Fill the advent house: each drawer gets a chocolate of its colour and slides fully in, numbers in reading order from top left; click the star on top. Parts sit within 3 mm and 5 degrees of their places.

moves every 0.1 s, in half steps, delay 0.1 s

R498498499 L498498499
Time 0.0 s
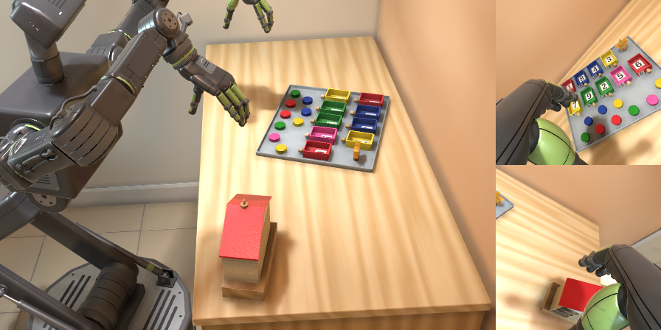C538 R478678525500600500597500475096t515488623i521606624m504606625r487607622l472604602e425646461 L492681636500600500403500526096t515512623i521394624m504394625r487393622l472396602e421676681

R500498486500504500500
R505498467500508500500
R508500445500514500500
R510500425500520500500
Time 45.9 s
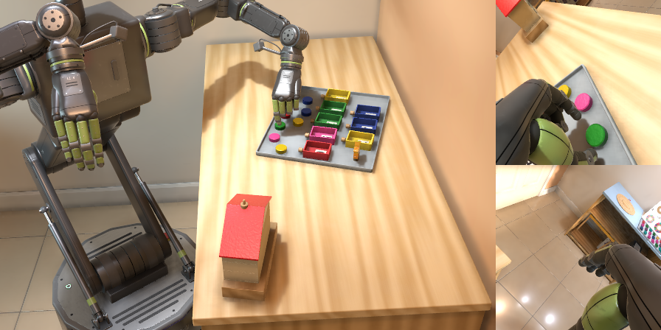C538 R423662477500600500529500404096t515488623i521606624m504606625r487607622l472604602e344636485 L514744616500600500528500596024t515480625i515426625m506456574r490460566l479461560e472683690

L496530499t500494500e501512498
L497518501t500495500i500505500e501510498
Lt500500499i500501500
Lt500495499i501506499m500500499r500500499l500500499
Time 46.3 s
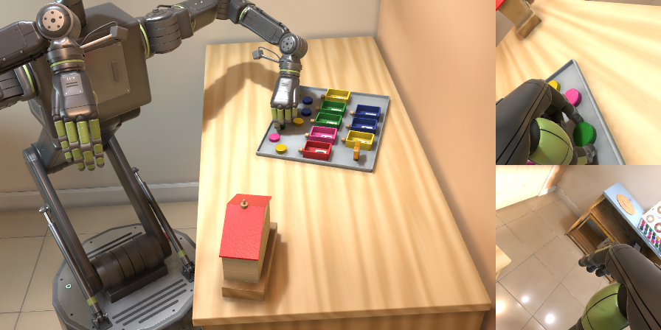C538 R423662477500600500529500404096t515488623i521606624m504606625r487607622l472604602e344637485 L513748616500600501528500596015t515475625i515433626m506456574r490460566l479461560e472684690

Lt501490497i502511497m500500497r500500497l500500497
Lt501485497i502514496l501500497
Lm500500497r500500497
L498494499i501513496m500500497r500500497l501499498
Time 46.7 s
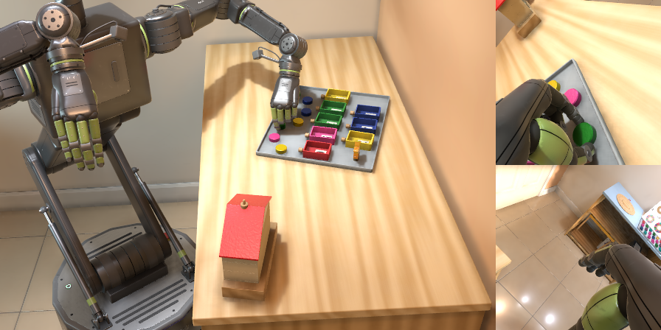C538 R423662477500600500529500404096t515488623i521606624m504606625r487607622l472604602e344637485 L513748616500600501528500596013t515474624i516435625m506456571r490460563l479461557e472684690

L501476498i502514496m500500497l501500498
L506456499500496500500m500500497r500500497l500500498
L524452500500480500500m500500497l500500498
L547462498500462500500m500500497r500499497l500500498
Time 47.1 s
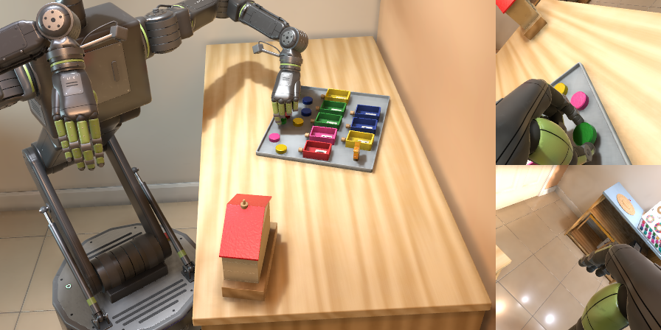C538 R423662477500600500529500404096t515488623i521606624m504606625r487607622l472604602e344637485 L516741616500600500522500598013t515474624i516435625m506456567r490460560l479460554e471683690

L567478497500448500500
L577492497500440500500m500500497r500499498l500499498
L582498498500438500500e515496493
L582498498500438500500
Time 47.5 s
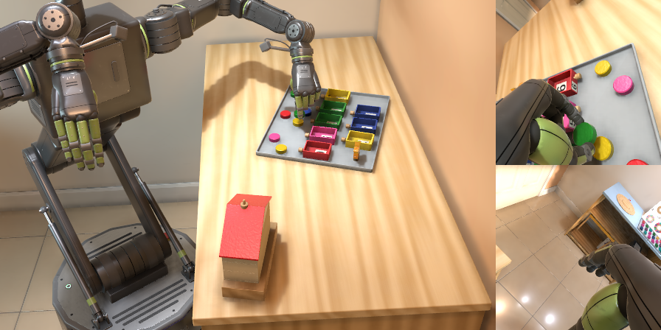C538 R423662477500600500529500404096t515488623i521606624m504606625r487607622l472604602e344636485 L532739616499600500480499598013t515474624i516435625m506456563r490459557l478459552e474681689

L579498498499438497500m500499499r499499499l500499499
L570498500499442497500
L550498508499456497500
L530498513501470498500
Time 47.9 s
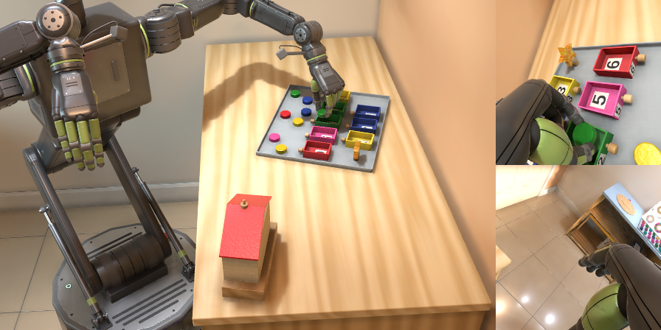C538 R423662477500600500529500404096t515488623i521606624m504606625r487607622l472604602e344636485 L547739617499600499443500582013t515474624i516435625m506455562r490458556l478458551e479678686

L510498510501484498500
L501498503
hold
hold
